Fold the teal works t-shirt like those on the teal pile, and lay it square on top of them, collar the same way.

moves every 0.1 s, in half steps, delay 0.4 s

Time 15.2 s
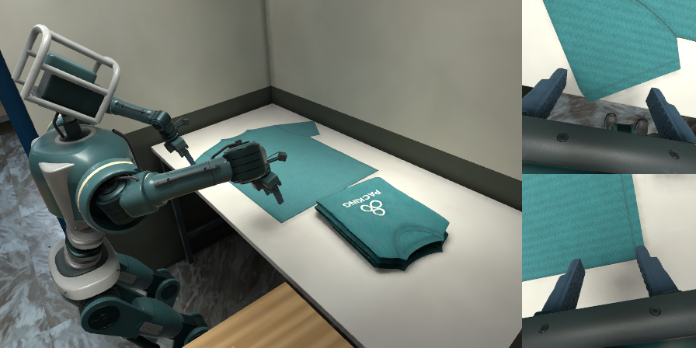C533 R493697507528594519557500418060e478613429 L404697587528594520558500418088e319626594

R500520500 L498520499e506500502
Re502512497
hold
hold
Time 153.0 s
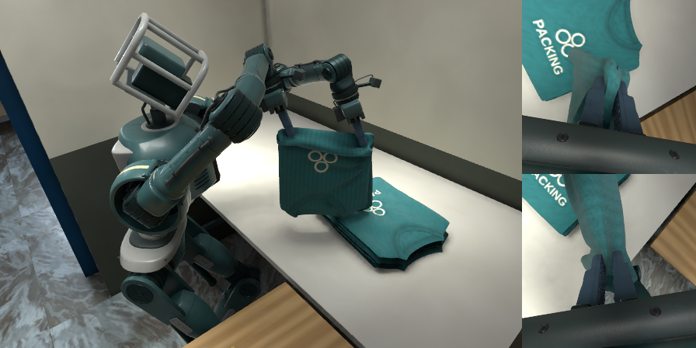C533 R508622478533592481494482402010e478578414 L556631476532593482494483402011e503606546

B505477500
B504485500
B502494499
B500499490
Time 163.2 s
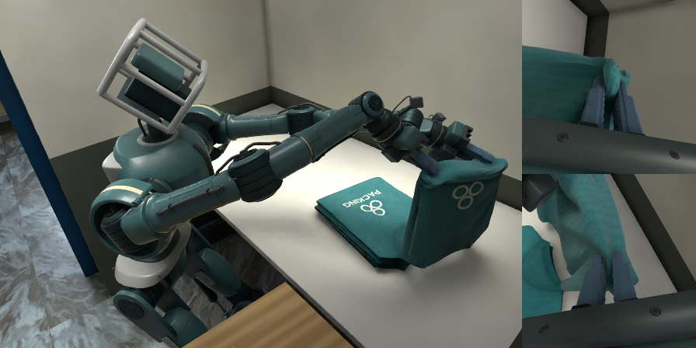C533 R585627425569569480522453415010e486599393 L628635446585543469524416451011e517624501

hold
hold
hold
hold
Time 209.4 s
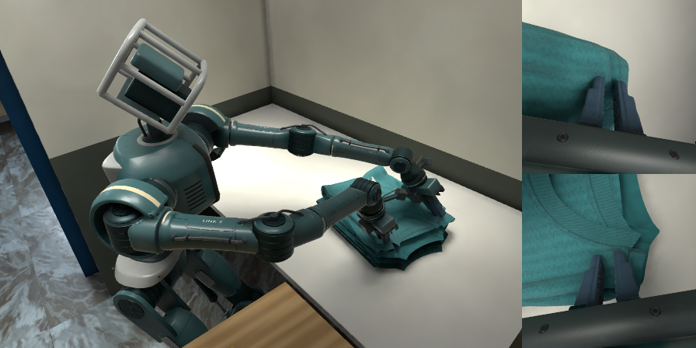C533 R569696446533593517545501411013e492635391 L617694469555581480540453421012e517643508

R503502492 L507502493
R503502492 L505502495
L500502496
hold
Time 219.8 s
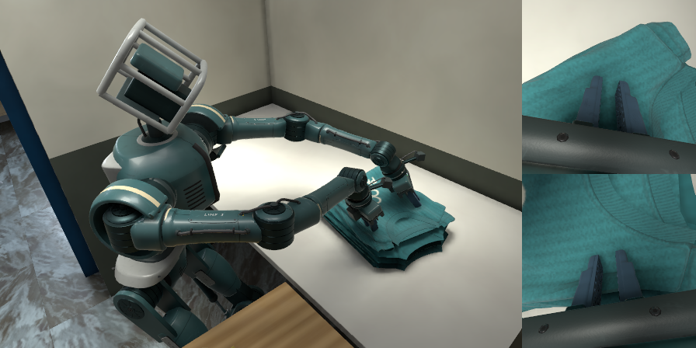C533 R564697461534593517545500411017e493635400 L606695486555583491484500401017e514643533

L505502489
R505504491 L505502491
R505504491 L505504491
R505504491 L503502490
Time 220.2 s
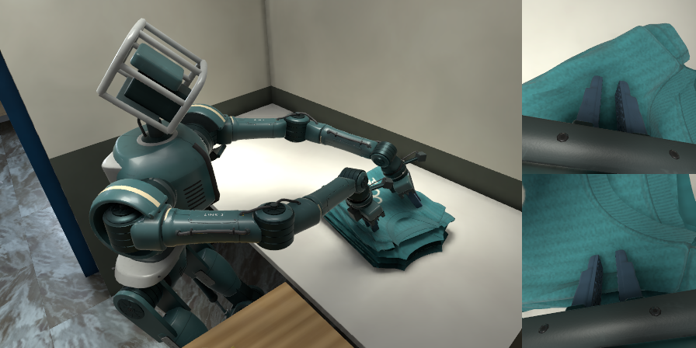C533 R564697460534593517545500411017e493636400 L607695486555583492484500401017e514643532

R505504493 L503502490
R505504493 L505502491
R505504491 L505502489
R505504491 L505502489
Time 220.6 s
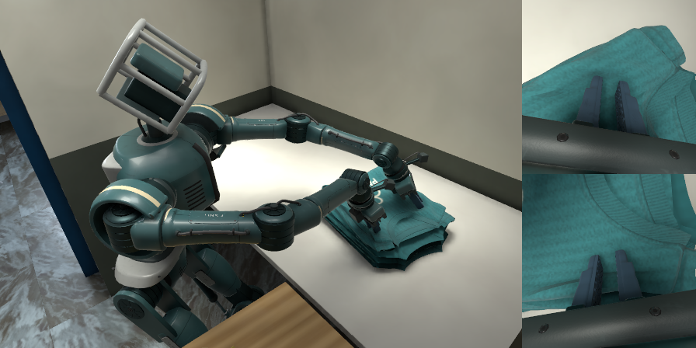C533 R565697459534593517545500411017e493636399 L608695484555583492484500401017e515643530

R505504491 L505502491
R505504493 L505502491
R505506493 L505502491
R505506493
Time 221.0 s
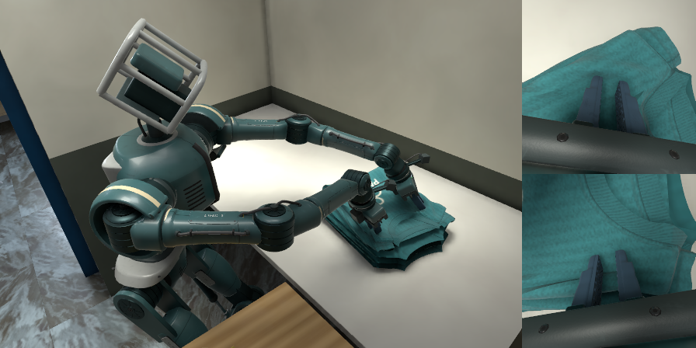C533 R566697458533593517545500411017e493636399 L608695482555583492484500401017e515643528

R505504495
hold
hold
hold
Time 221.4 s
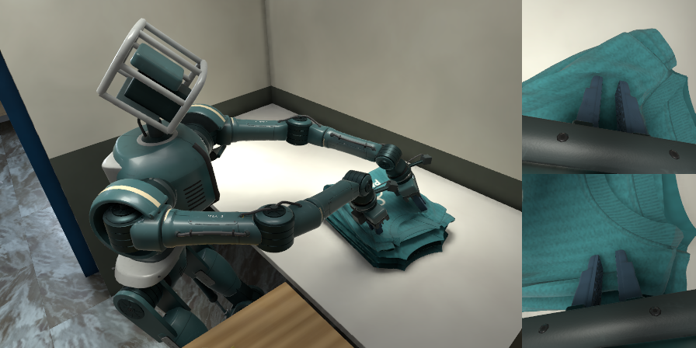C533 R566697457533593517545500411017e492636398 L609695481555583492484500401017e516643526

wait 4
R502492496 L502490500
R502478496 L502476500
R502470498 L500468500
R500468500 L500468500498502500500
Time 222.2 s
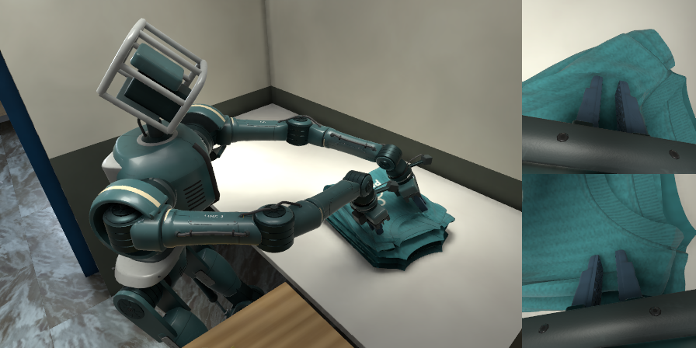C533 R567697457533593517545500411017e493636398 L609695481555583491484500401017e516643526

R500468500498500500500 L500470500
R500470500498500500504 L500470500500500500504
R498472500500502500500 L498470502500496504500
R498472498500504502503 L498470504499492506504
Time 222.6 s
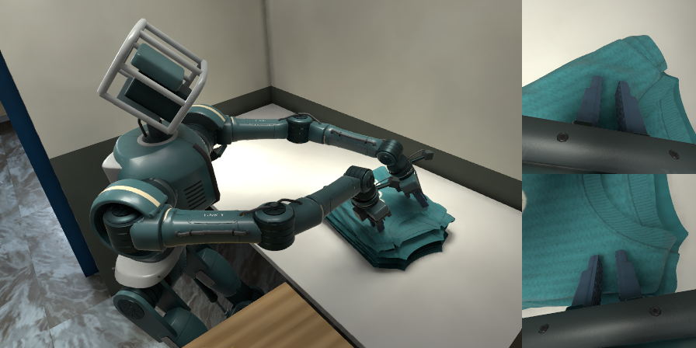C533 R567692456533593517545500411017e493634398 L609690480555583491484500401017e516641527

R497474494 L495472507501490508500
R497474492498504502503 L491472511501490510503
R496474487498506504500 L486472514499490510500
R496474487500506504500 L484470518499490508500
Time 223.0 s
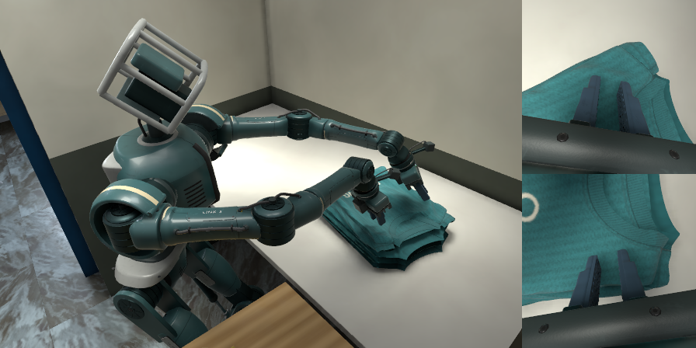C533 R567687456534593516544500410021e493630397 L609684481554583491484499401021e516638527

R494476483500504502500 L481472524499488510500
R492476481500504502505 L477472525499490510505
R489476478500504504500 L474472529501490510500
R489476476498504504503 L472474535501490510503e492480531
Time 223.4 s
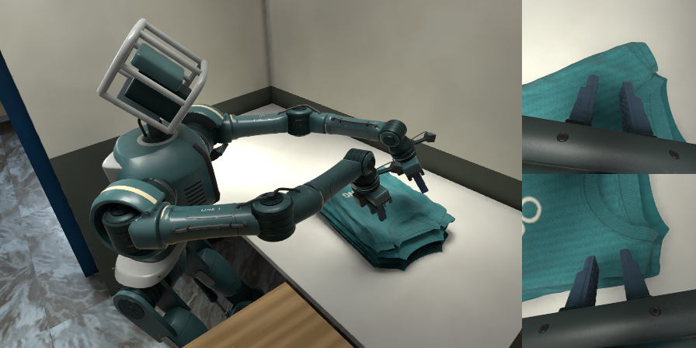C533 R566681454532594514541499409026e493627397 L607678483549587494492498400026e517635527

R489476472498504502500 L467474536499490510500
R488476470500506502500 L465474540499490510500
R486476468500506504500 L463472542499490510500
R486476466500504504505 L458472543501490510505
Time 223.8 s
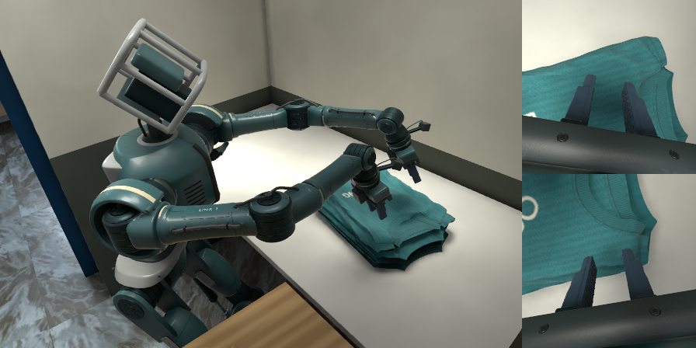C533 R564675450530594512538500407034e492623393 L601671489542591498501497400034e516632531

R484478464500504502500 L456474549501490510500
R483480462498504502503 L453474551499490510503
R483480460498504504500 L451474554499490510500
R483478460500504504500 L449474556499490510500
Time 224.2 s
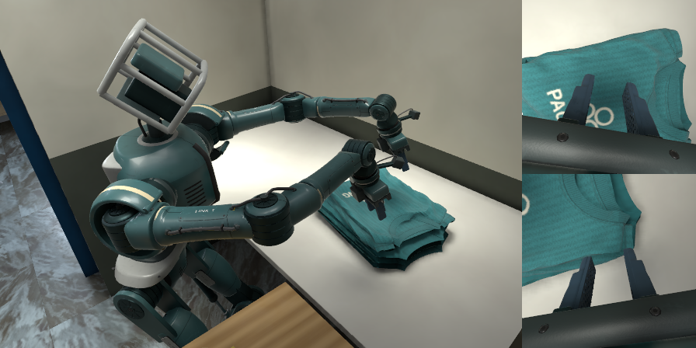C533 R561669443529595510534500406038e491620387 L593665498536593500508497400038e513628539

R481480455500506504500 L446474560501490510500e470486549
R480480453500506502505 L446474562501490510505e463486552
R480480451498504504500 L442474565499490510500
R480480451498504504503 L440476565499490510503
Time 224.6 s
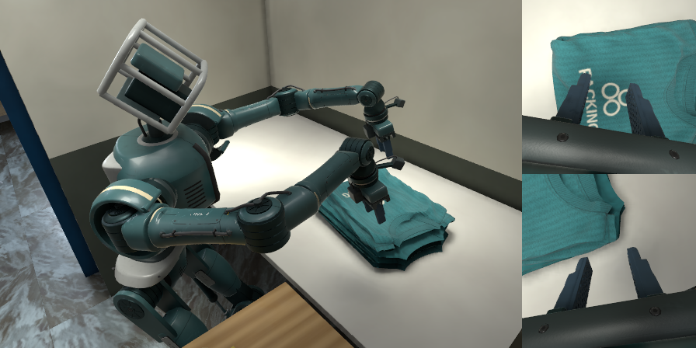C533 R558665435528596509531500405042e489617379 L583659509529596502516497401042e509627550

R478484449500504504500 L439478569501490510500
R480484451500504502500 L442476565501490510500
R488490468 L461484540
hold
